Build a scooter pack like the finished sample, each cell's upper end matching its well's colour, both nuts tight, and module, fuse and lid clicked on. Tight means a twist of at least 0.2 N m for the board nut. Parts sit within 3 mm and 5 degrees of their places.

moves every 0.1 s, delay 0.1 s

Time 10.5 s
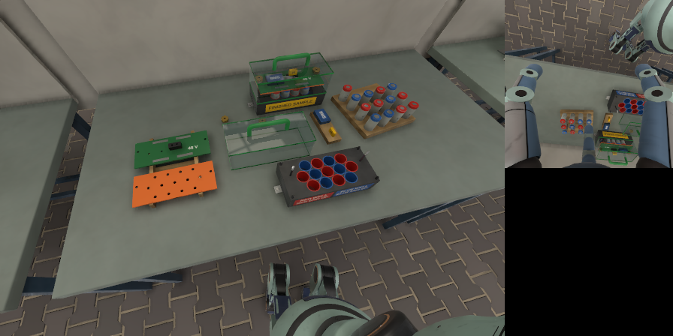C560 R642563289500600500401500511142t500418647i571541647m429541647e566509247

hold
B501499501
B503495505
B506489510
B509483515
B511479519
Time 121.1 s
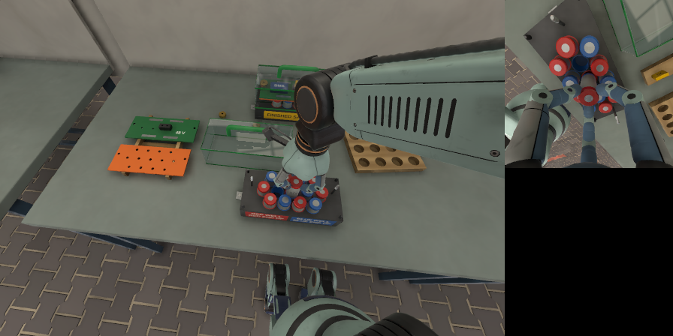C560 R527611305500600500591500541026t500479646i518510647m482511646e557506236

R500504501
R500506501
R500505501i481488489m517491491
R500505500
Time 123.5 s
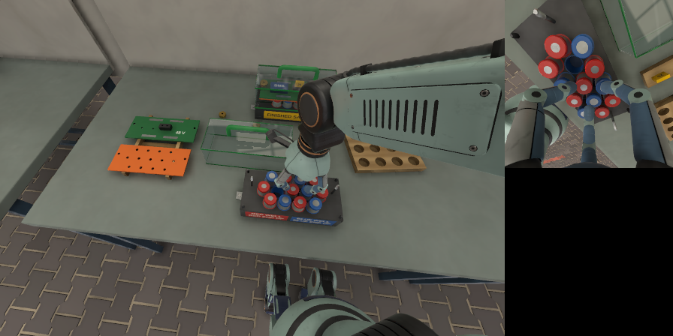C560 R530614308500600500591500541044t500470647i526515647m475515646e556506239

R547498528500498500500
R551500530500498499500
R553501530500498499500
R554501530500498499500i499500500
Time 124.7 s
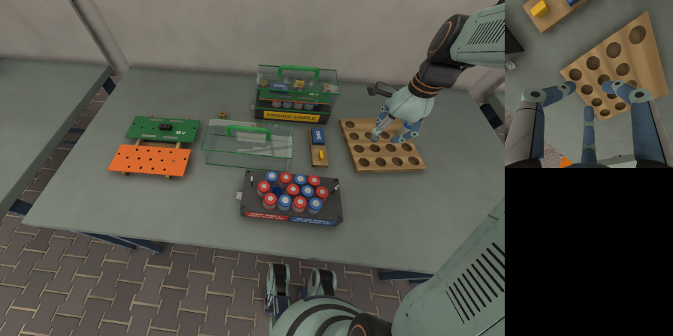C560 R597613347499600500587501550045t500470647i526515647m474515646e566518270

R553501531500498499500
R553501531500497499500
R547503528
R540506523501499500500
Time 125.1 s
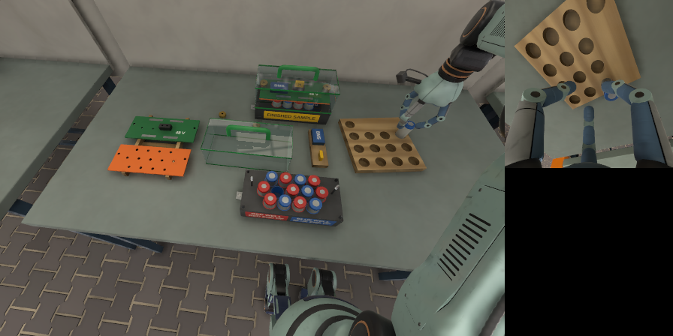C560 R620613360500600499585501553045t500470647i526515647m474515646e579531284

R526512515501499500500
R512517507
R503512502
hold
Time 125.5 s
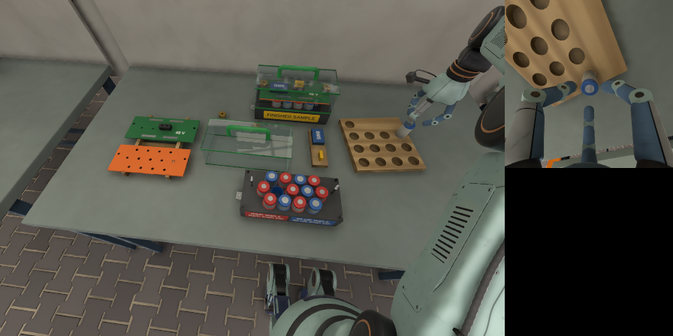C560 R630619366499600500584501554045t500470647i526515647m474515646e587543291

hold
hold
R500506500t500505500i495497500m503498501
R500512500
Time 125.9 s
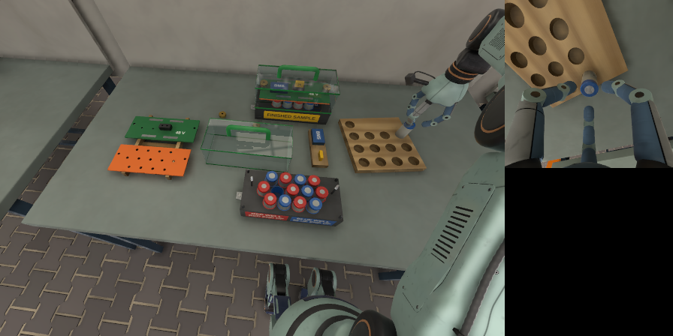C560 R630619366500600500584500554044t500470647i526515647m474515646e587543291

R500514500t500505500i495497499m504498500
R500511500t500505500i495497500m505497500
R500506500t500505500i495497500m505497500
Rt500505500m505497500
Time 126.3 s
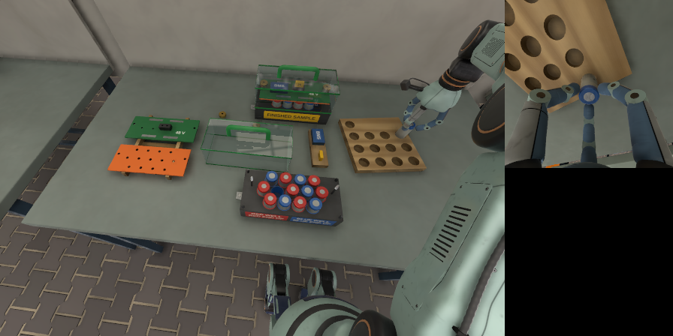C560 R630624366500600500584500554032t500477647i520512647m479512647e587544292

Rt500500499i500500499m505497500
Rt500504499i495496498m505497498
Rt500510496i487492494m511493494
Rt500513495i484490492m513492492
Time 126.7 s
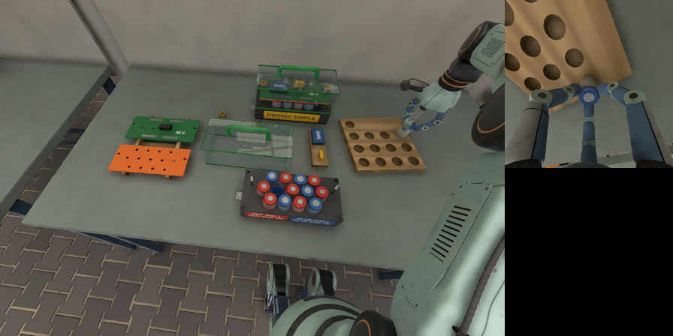C560 R630624366500600500584500554028t500478647i519511647m482511647e587544292

Rm513493493
R500498500
R500489500t500511495
R500476500m512493494
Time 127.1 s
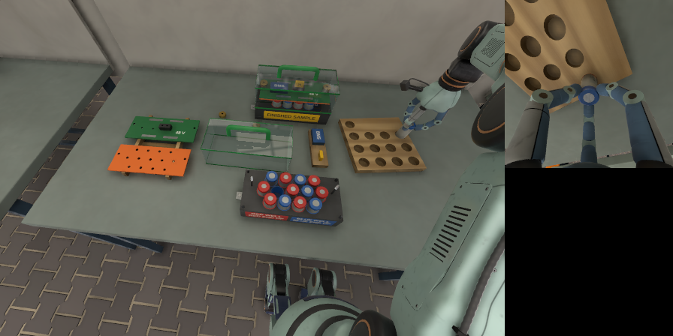C560 R630624366500600500584500554026t500479647i519511647m482510646e587544292

R500461500
R500449500t500512495i484490492m513492493
R500441500t500513494i483489491m515491492
R500438500t500515493i481488489m517490491
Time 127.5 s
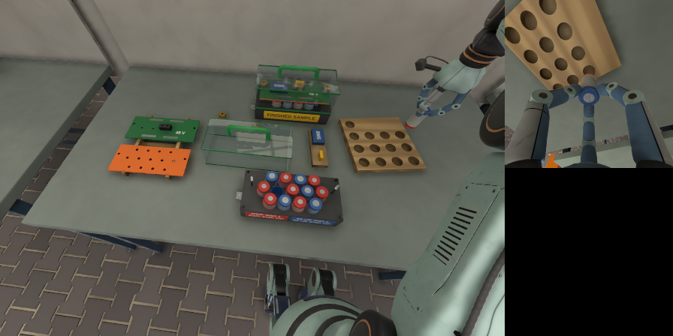C560 R630605366500600500584500554026t500479646i518511647m482510646e587541290

R496437498t500516493i480488489m518490490
R488441494499501500500
R472452486499502500500i480487489
R458467479500502500500
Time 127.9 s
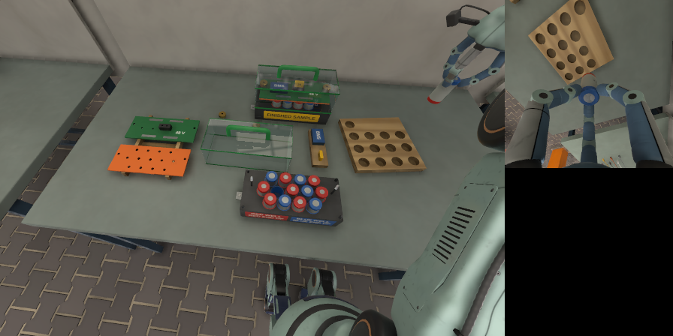C560 R626579364500600500585500553026t500479646i518511647m482510646e587542291

R448482473500502500500
R444494470500502500500
R443499470500502500500
R443499470
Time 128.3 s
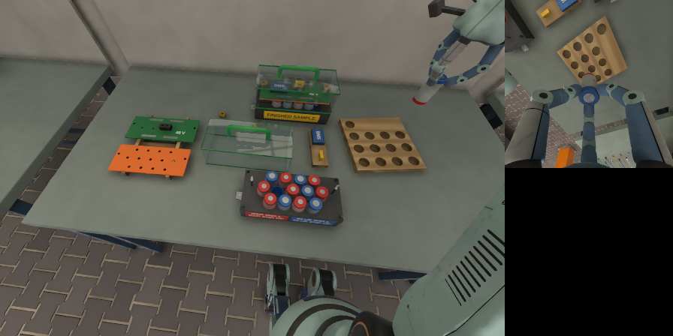C560 R603573352501600501586499550026t500479646i518511647m482510646e572522274

R443499470499502501500
R443500471499502501500
R444500471500502501500
R444499471500502501500
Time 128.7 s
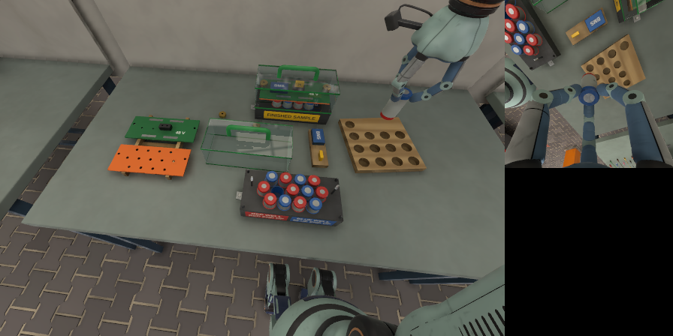C560 R579573339501600500588499548026t500479646i518511647m482510646e560511256

R444499471499502501500
R443499471499502501500
R443499471500502501500
R443499471500502501500
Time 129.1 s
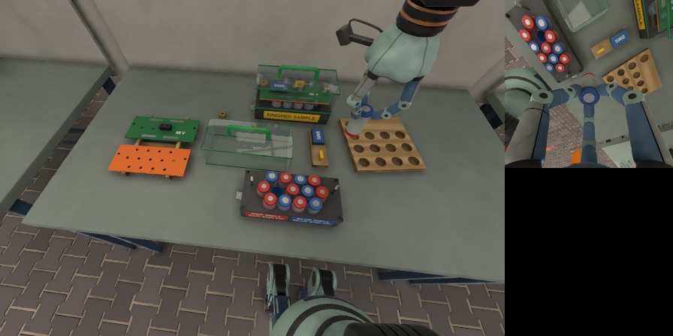C560 R554573325501600501589499545026t500479646i518511647m482510646e555506240

R443500471499502501500
R443503472499502501500
R447513474500502501500
R453526477500502501500
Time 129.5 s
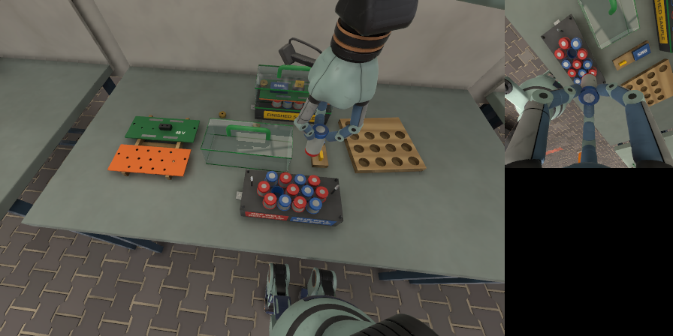C560 R530574313501600501590499543026t500479646i518511647m482510646e559505231

R467542484
R482555492499501501500
R493557498
R498553500i481486489
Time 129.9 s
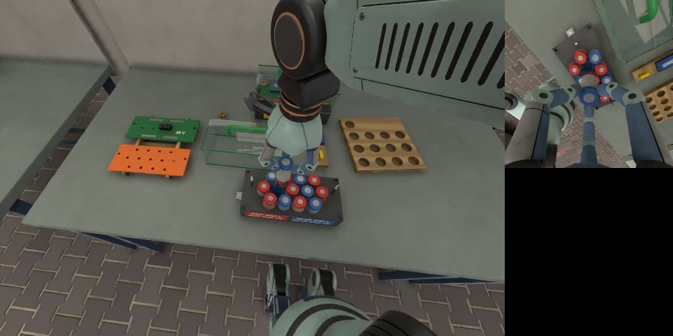C560 R518594306501600500591499541026t500479646i518511647m482510646e560506234

R500541500
R500528500
R500513500
hold
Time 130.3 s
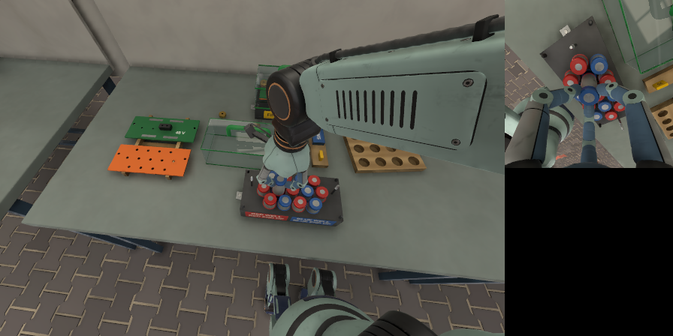C560 R518610306500600500591500541026t500479646i518511647m482510646e556506240

hold
R500500500
R500502500
R501505500
R501505500
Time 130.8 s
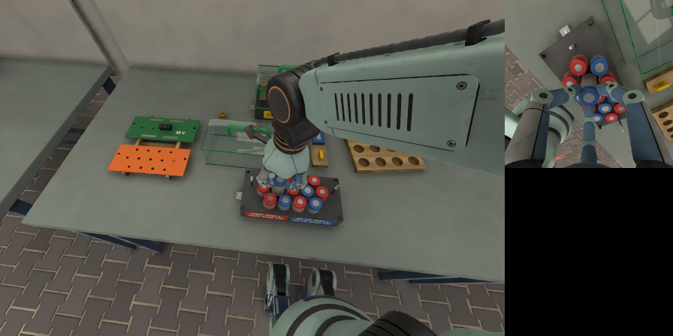C560 R518611306500600500591500541026t500479646i519511647m482510646e556506240

R500505499
R500505499
R501505500
R501505500
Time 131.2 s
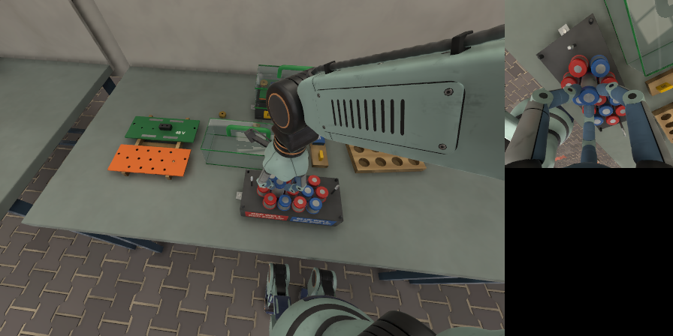C560 R518613306500600500591500541026t500479646i519511647m483510646e555506241

R500506500
R500506500t501516493m517489491
R501505499
R501505499
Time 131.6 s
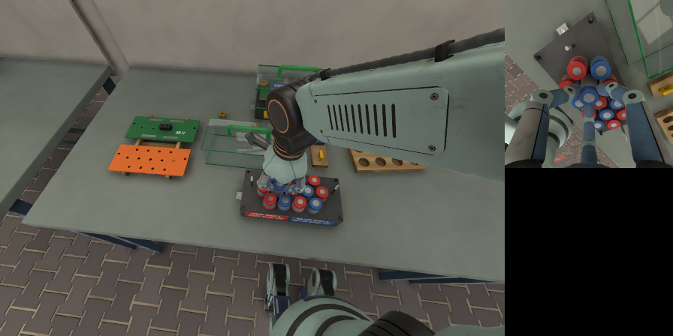C560 R518616306500600500591500541026t500479646i519511647m483510646e555507243

R500505500
R500506500
R500504500
hold
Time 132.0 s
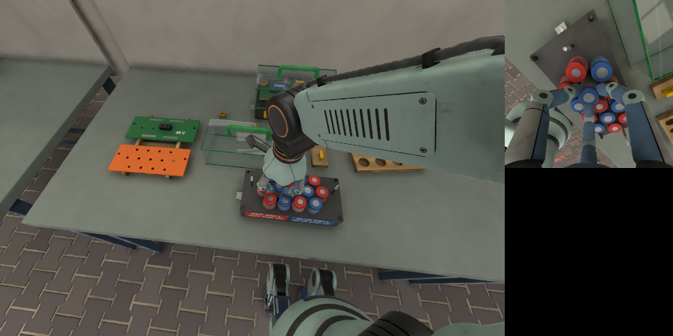C560 R518618306500600500591500541026t500479646i519511647m483510646e554507244

R500500500
hold
hold
Rt500508497i490493496m509494496
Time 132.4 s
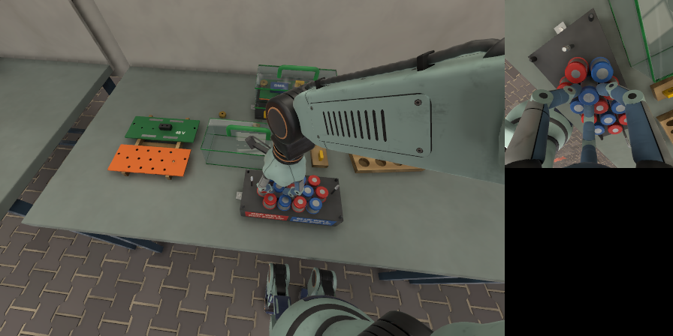C560 R518619306500600500591500541026t500479646i519511647m483510646e554507244

R500499500t500501500i499500500m501500500
Rt500498500i502501500m498501500
R500497500t500496499i503502499m497502499
R500489500t500490499i508504499m491505499
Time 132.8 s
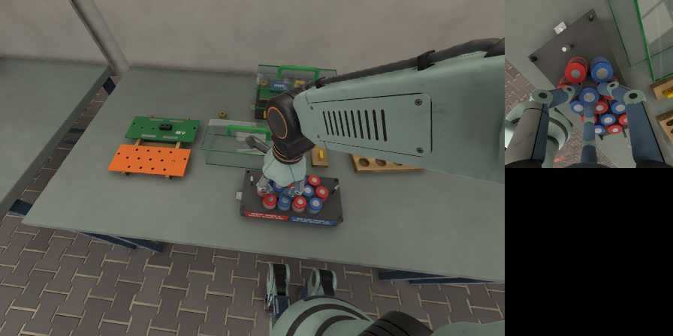C560 R518619306500600500591500541030t500477647i521512647m481512647e554507244

R500480500t500478500i519510500m481511500
R500477500t500470500i526515500m473515500
R500479500t500466500i531518500m469518500
R500487500t500464500i532519500m467519500
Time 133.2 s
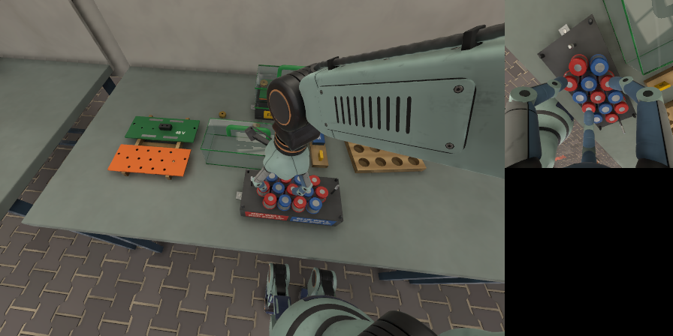C560 R518610306500600500591500541081t500450647i542524647m459524647e556506240

Rt500473500i524514499m475514500
Rt500486499m486508499
R500500500
hold
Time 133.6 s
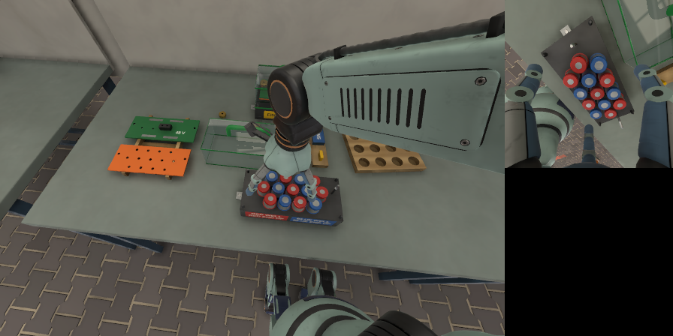C560 R518608306500600500591500541142t500418647i570540647m429541647e557506239

hold
R501500500
B500501500
R502500500 B500503500
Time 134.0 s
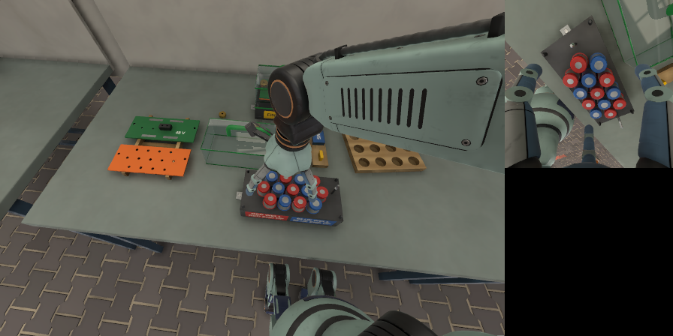C560 R518608306500600500591500541142t500418646i570540647m429541647e557506239

R503500500 B500504500
R504500500 B500504500
R506500499 B499505500
R507500499 B499506500
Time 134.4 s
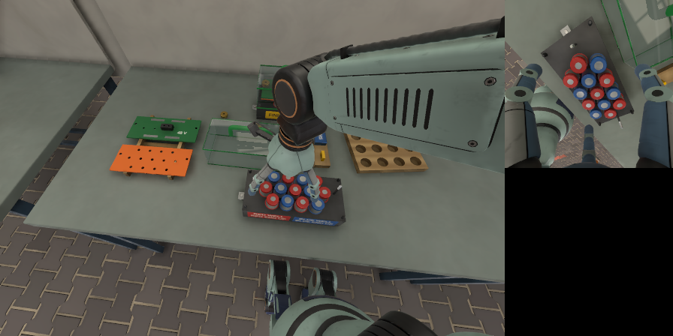C560 R520608306500600500591500541142t500418646i570540647m429541647e557506238

R506500499 B500507500
R507501500 B500508500
R509501500 B499509500
R510500499 B499510500
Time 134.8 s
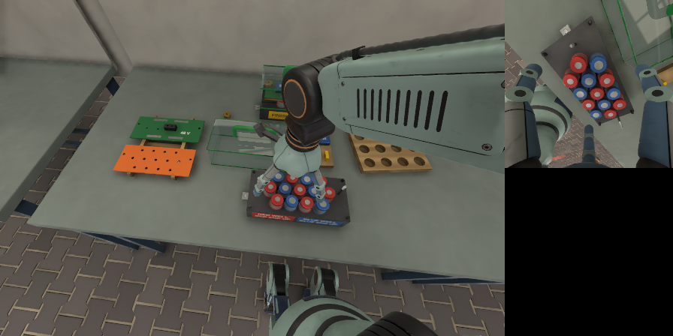C560 R523608306500600500591500541142t500418646i570540647m429541647e558506237

R510499499 B499511500
R511500500 B499512500
R512500500 B500512500
R513500499 B500512500
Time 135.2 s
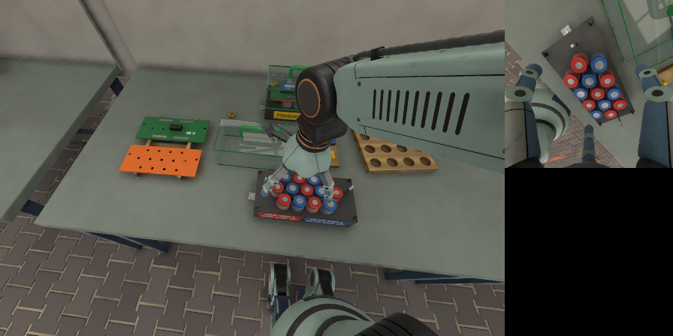C560 R528608306500600500591500541142t500418646i570540647m429541647e559506235

R514500499 B499513500
R514500499 B499514500
R513500499 B499515500
R514500500 B499515500
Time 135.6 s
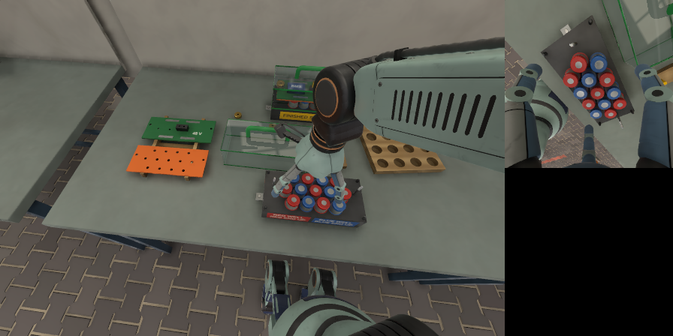C560 R534608305500600500591500541142t500418646i570540647m429541647e559505233

R515500499 B499515500
R516500498 B499516500
R516500499 B499516500
R516500499 B499517500
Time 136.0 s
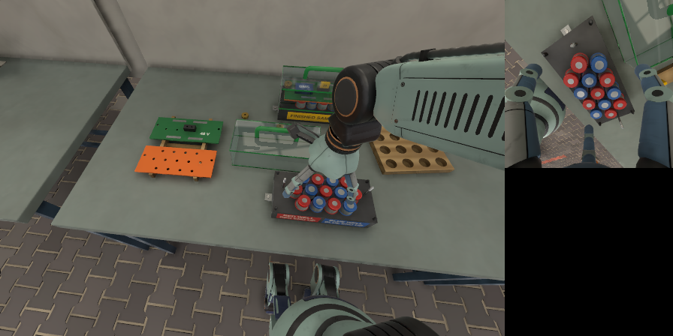C560 R541608305500600500591500541142t500418646i570540647m429541647e559505230

R517500499 B499517500
R516500499 B499517501
R516500499 B499517501
R517500499 B499517500
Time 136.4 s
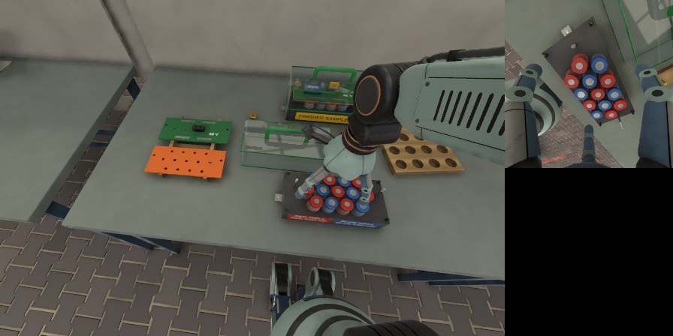C560 R548608305500600500591500541142t500418646i570540647m429541647e558505228

R517500499 B499517500
R517500499 B499517500
R517500499 B499517500
R516500499 B499517500
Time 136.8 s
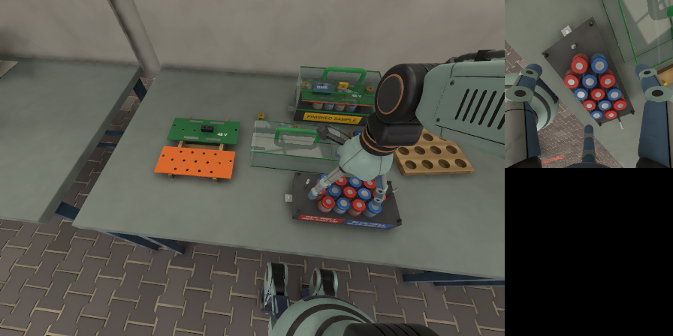C560 R555608304500600500591500541142t500418646i570540647m429541647e556505227

R516500499 B499517500
R517500499 B499516500
R516500499 B499516500
R516500499 B499516500
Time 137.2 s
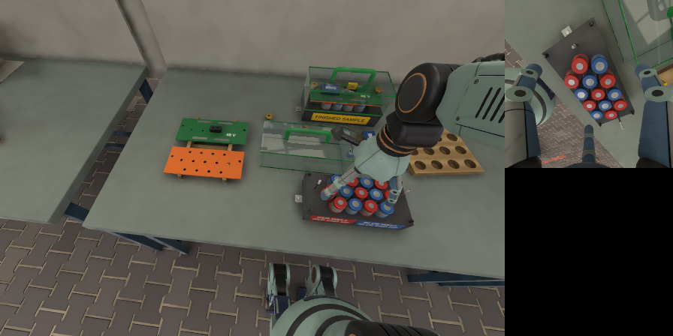C560 R563608304500600500591500541142t500418646i570540647m429541647e555505227

R515500499 B499515500
R514500499 B499515500
R515500499 B499515500
R513500500 B499514500
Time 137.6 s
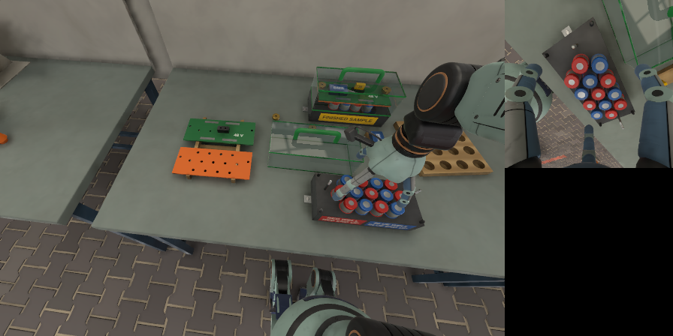C560 R569608304500600500591500541142t500418646i570540647m429541647e553505228

R512500500 B499513500
R513500499 B499512500
R512500499 B499511500
R511500499 B499511500
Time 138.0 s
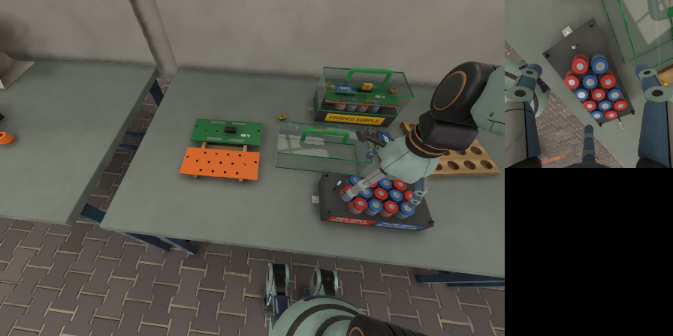C560 R575608303500600500591500541142t500418646i570540647m429541647e553505230

R510500499 B499511500
R509500499 B500510500
R508500500 B500508500
R508500500 B500507500
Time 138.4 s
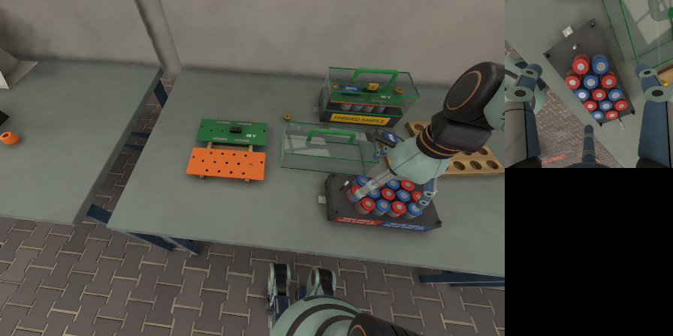C560 R579608303500600500591500541142t500418646i570540647m429541647e552505231

R507500499 B499507500
R506500499 B499506500
R504500500 B500505500
R504500500 B500504500
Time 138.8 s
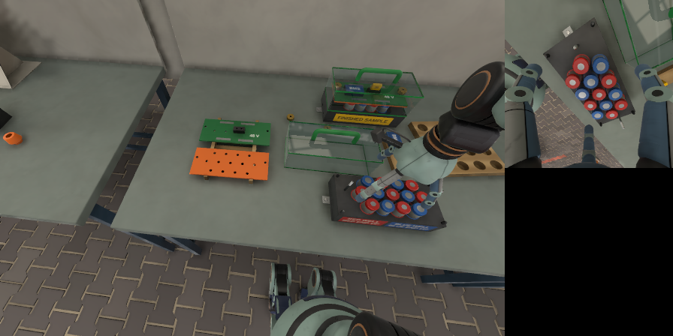C560 R582608303500600500591499541142t500418646i570540647m429541647e552505232

R504500501 B500503500
hold
R501500500 B500501500
hold
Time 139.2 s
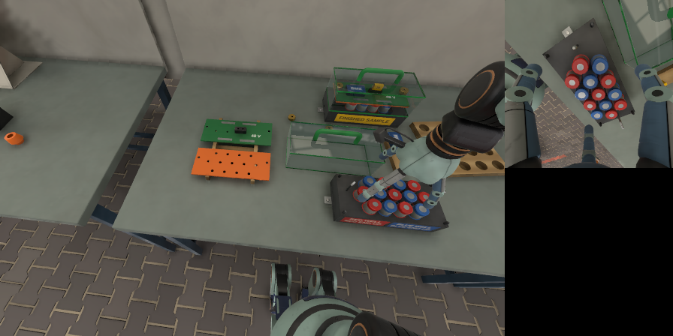C560 R583608303500600500591499541142t500418646i570540647m429541647e552505232

hold
hold
hold
R490501504500497500500
R479502508500494500500
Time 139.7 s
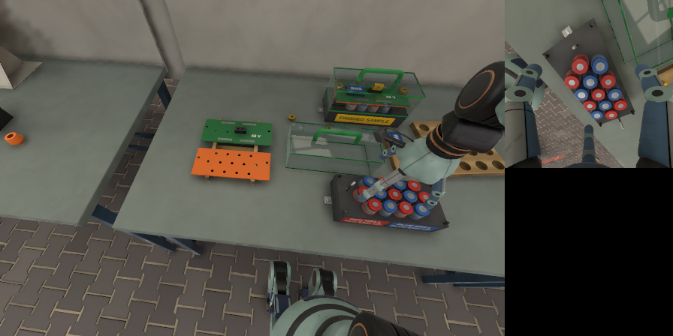C560 R583608303500600500591499541142t500418646i570540647m429541647e552505232

R467504512500491500500
R459505515500488500500
R451505518500486501500
R446505521500485501500
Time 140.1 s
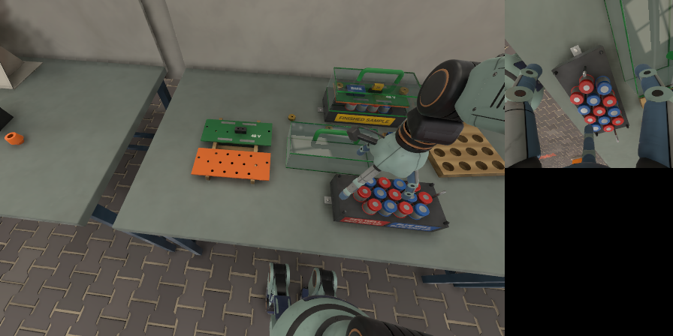C560 R570610308501600500585499552142t500418646i570540647m429541647e554505233

R444506522500484501500
R444506521500484501500
R444506521500484501500
R443506521501484501500
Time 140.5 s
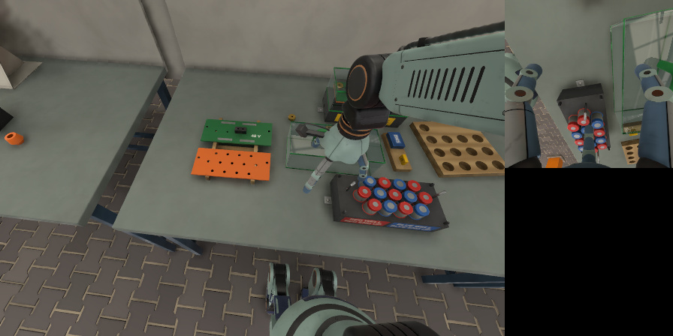C560 R546612316501600500571499571142t500418646i570540647m429541647e555507242

R444506521501484501500
R444506521500484502500
R444506521500484502500
R444506522500484501500
